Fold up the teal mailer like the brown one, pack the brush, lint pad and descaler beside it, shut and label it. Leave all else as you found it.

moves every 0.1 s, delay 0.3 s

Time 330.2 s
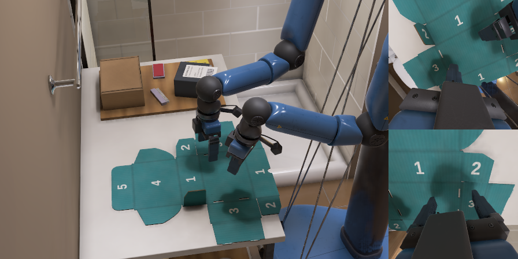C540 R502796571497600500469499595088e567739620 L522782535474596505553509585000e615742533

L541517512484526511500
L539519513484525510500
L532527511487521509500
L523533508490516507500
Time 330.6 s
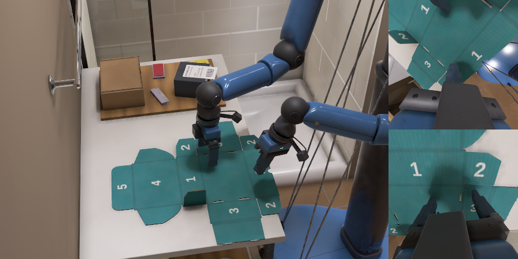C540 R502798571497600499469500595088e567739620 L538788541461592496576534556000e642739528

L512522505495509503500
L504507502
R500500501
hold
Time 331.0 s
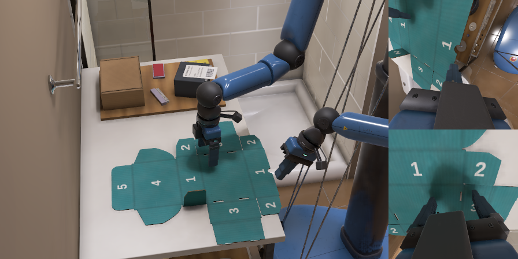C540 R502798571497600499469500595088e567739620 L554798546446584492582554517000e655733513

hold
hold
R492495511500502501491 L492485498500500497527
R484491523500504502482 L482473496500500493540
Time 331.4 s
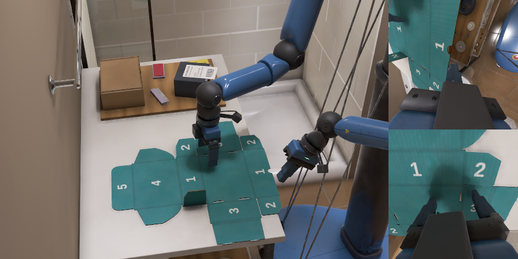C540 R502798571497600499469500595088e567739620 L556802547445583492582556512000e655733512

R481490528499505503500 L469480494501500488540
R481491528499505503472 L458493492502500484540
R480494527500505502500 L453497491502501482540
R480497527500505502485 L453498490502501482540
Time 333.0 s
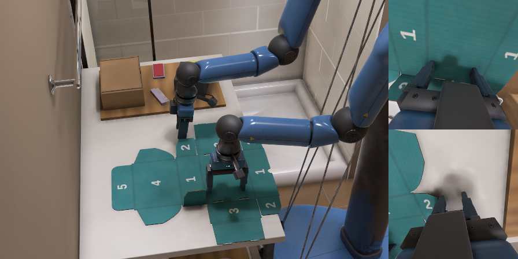C540 R480799599486599498488500599040e563739627 L515802537497600499599503512088e596739534

R500483489500500502500
R500483487500500502500
R501486485499500502500
R501488484499500502500
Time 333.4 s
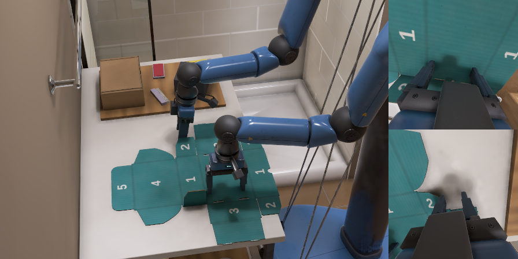C540 R481797597486599499488500599039e564739626 L515802537499600499599501512088e595739534

R501491478500500502500
R502494472500500502500
R503500470
R502505471500500501500
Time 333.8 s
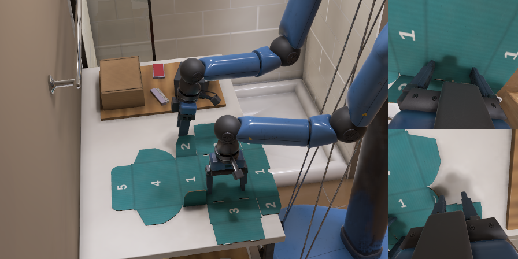C540 R481790591482598498488500599040e564739625 L515802537499600500599501512088e595739534

R501511473
R501516476
R501521481
R501523486
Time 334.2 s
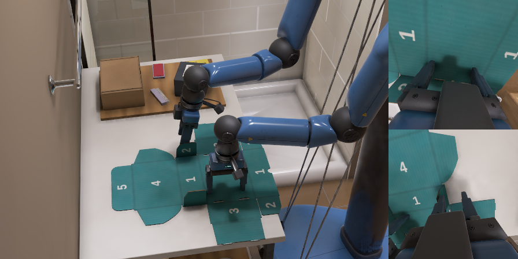C540 R483790579480598498488500599040e563738621 L515802537499600500599501512088e595739534

R500515492
R500505497
hold
R499498501 L502506500500500503478
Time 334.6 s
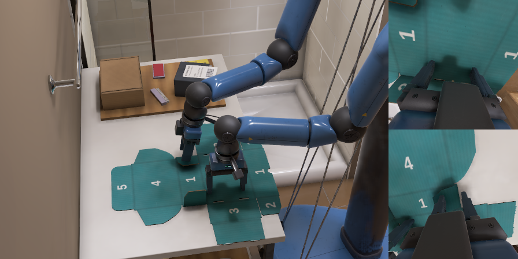C540 R484799570479598498488499599040e561736617 L515802537499600500599501512088e595739534

R499483504 L506489500500500505500
R499466509 L514473500499500507460
R501458512 L528477501499500512500
R508461512500499499529 L543493502498500517460
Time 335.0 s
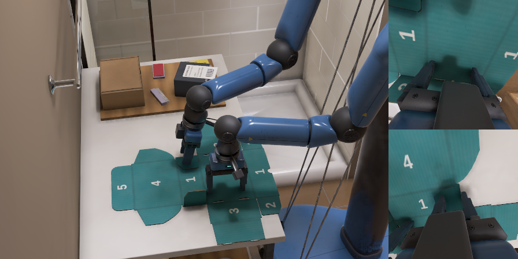C540 R484799570479598498488500599040e561736617 L515802537498600500599502512088e595739534

R526477499501494495500 L550502502498500519460
R541494484502489490540 L550504502498500519460
R542510479503489489540 L549504501498500519464
R534522480502491490540 L547506501498500518460
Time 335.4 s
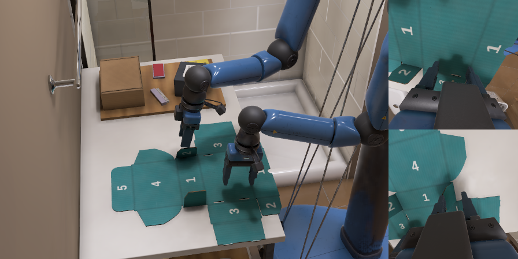C540 R485783574480598497487500599040e563737619 L526795537482598498598518512060e617743533

R519536485501495494531 L541513501499500516460
R506543491 L532519501499500513464
R501529496 L518514501499501507500
R500510499 L505505501500501502500
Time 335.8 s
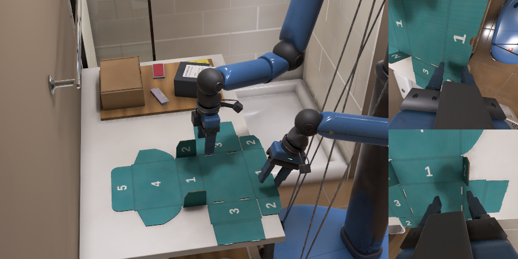C540 R502786567495600499472500596071e566738618 L548797538455589494588545511036e653736526

hold
hold
R500499501
hold
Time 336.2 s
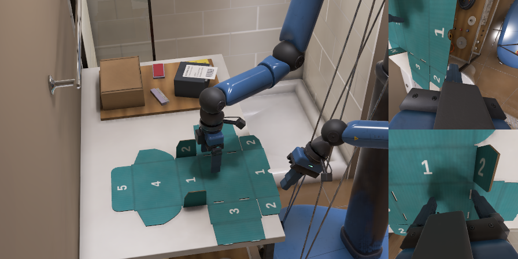C540 R504798564496600499471500596088e566738617 L557802539444583494582556510000e663730519

R500502500 L500504500
R499507499 L498512500500499500500
R499510499 L497518499
R500510499500499500500 L496519499
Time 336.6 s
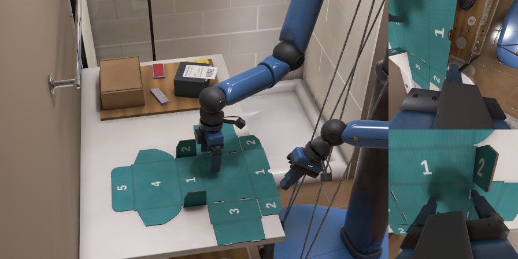C540 R504798564496600499471500596088e566738617 L557802539445583494582556510000e663730519

R500510499 L493516498
R500510499 L487511498
R500512500 L487496499500500499500
L494477499500500497500
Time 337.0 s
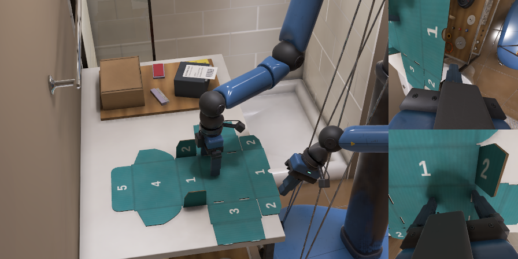C540 R503802564496600499471500596088e566738617 L556809539445583493582556510000e660732520

L494465499501500495500
L489463498501500493500
L479467497501500492500
L470473497501500491500
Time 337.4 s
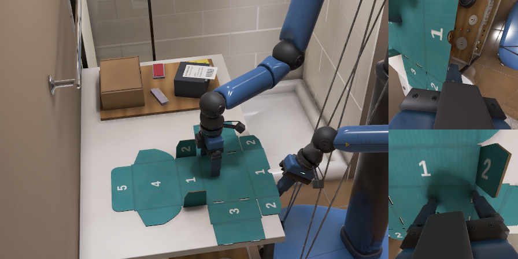C540 R503802564496600499471500596088e565737616 L553807538446584493583555510000e658734523

L463481496501500491500
L458490496501500491500
L458500495501500491500
L459510495501500492500
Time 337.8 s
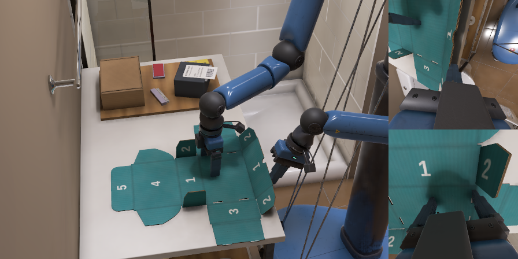C540 R503802564496600499471500596088e565737616 L546792537457590494589544511000e650737528

L468516496501500493500
L480516498501500496500
L488516498500500498500
L490519499500500498500
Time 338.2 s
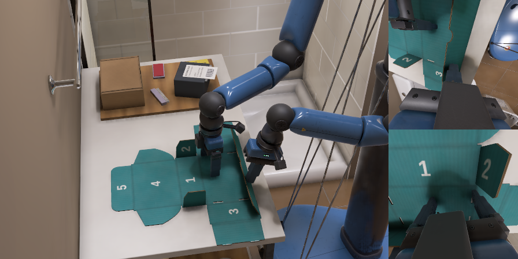C540 R503802564496600499471500596088e565737616 L530792535469595496594531512000e627742532

L490520499
L492519499
hold
L494516499501500498500
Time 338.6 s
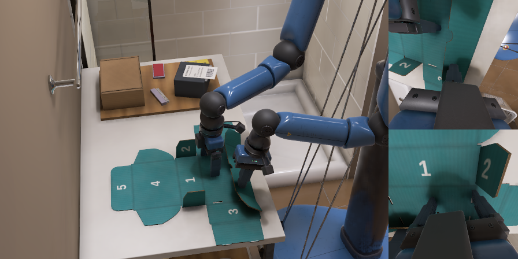C540 R503802564495600499471500596088e565737616 L525795535474597496596526512000e619742533

hold
hold
hold
hold
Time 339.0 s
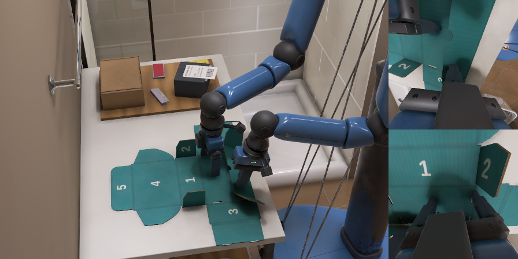C540 R503802564495600499471500596088e565737616 L525796534474597497596526512000e618743533

hold
hold
hold
L497508500
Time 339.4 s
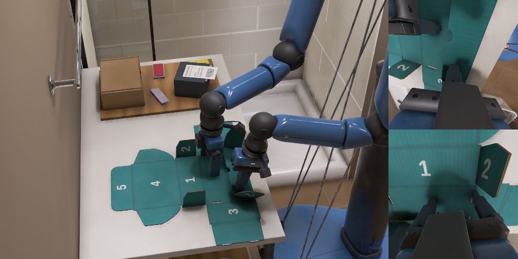C540 R503802564496600499471500596088e565737616 L524798534475597497596525512000e618743533

hold
hold
hold
L507491500500501503500
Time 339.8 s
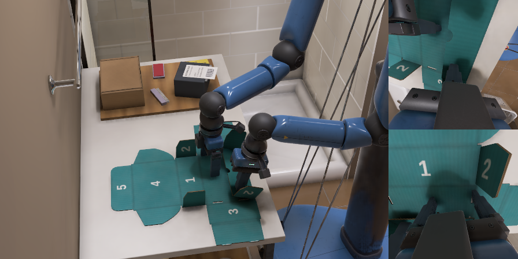C540 R503802564496600499471500596088e565737616 L524798534475597497596525512000e618743533

L518476500500501506500
R501512500 L531478502499501507500
L539488502499500507510
L541500498500500502500
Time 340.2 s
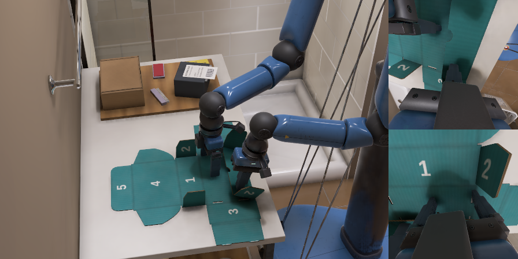C540 R503802564496600499471500596088e565737616 L525796535473596497595527512000e620743533

L539508494501500496525
L532510489501500489500
L526509485501500484540
L523509482502500483530
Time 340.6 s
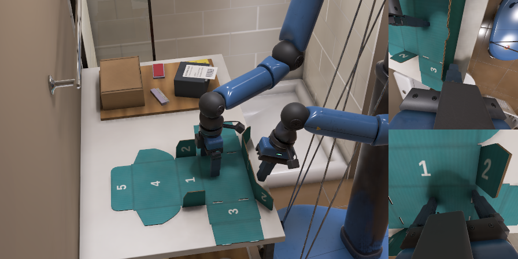C540 R503802564496600499471500596088e565737616 L542790535465594496593535511000e641740531

L523511478502500484540
L521513471501500489529
L517513468500500495500
L510509479
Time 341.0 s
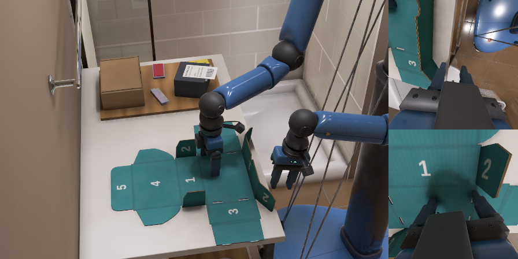C540 R503802564496600499471500596088e565737616 L555794530484599499598516511044e644739534

L502504492
hold
hold
hold
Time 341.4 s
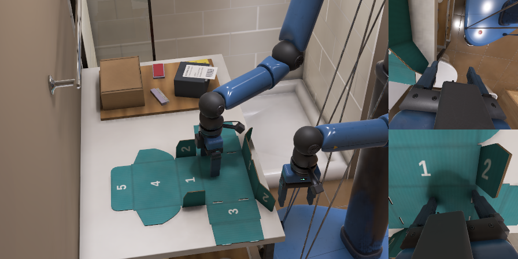C540 R503802564496600499471500596088e565737616 L563798519494600500599506511073e643739539

hold
L498501499
L497501499
hold
hold
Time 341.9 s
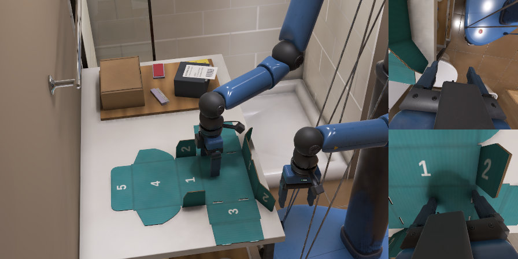C540 R503802564496600499471500596088e565737616 L563798518494600499599506511073e643739539

L498501499
hold
L490501498
L474500496
L464499492
L462500488
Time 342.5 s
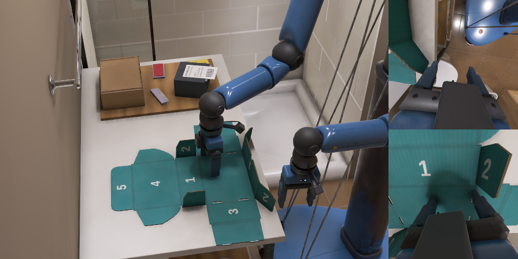C540 R503802564496600499471500596088e565737616 L563798518494600499599506511073e643739539

L463500493
L463499503
L468499515
L476500525
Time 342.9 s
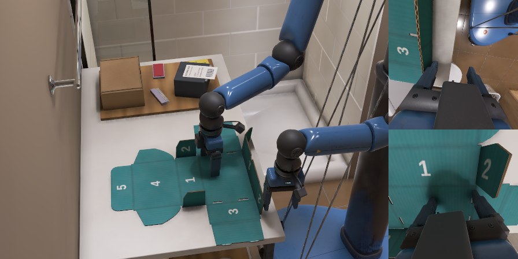C540 R503802564496600499471500596088e565737616 L550798515494600499599506511072e630742536

L484500532501500499500
L491499536501500497500
L497499528501500497460
L498500512501500498460
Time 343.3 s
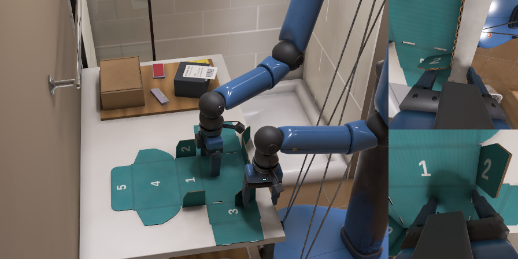C540 R503802564497600499471500596088e565737616 L538798519495600499599505511072e619743533

L499501502500500499460
L499501499500500500460
L499501499500500500460
L499501499500500499471
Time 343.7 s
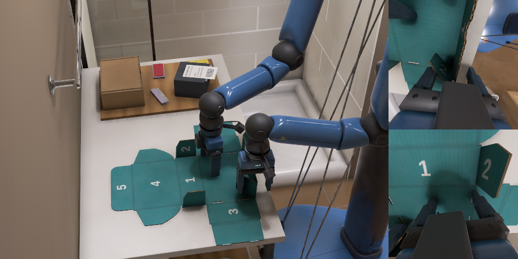C540 R503802564496600499471500596088e565737616 L535797532498600500599502512072e615742533

hold
hold
L499501499501500500540
L499501499501500500540
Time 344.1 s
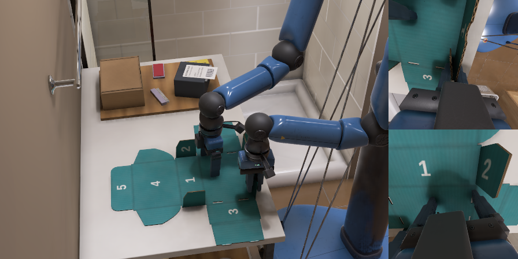C540 R503802564496600499471500596088e565737616 L535797532498600499599502512012e615742533

L499501499500501500540
L499501499500501499540
L498501499501500499540
L498501499501500500532
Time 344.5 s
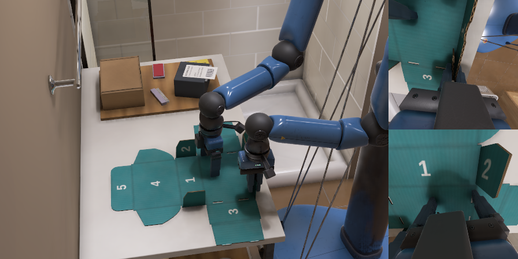C540 R503802564496600499471500596088e565737616 L535797532498600500599502513012e615742533

hold
hold
hold
hold
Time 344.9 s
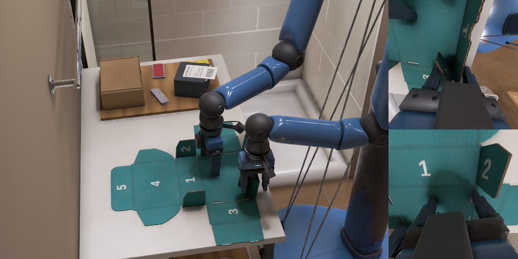C540 R503802564497600499471500596088e565737616 L535797532498600500599502512058e615742533

L499496489
L501487471
L500475467500498500500
L496463478500495499500
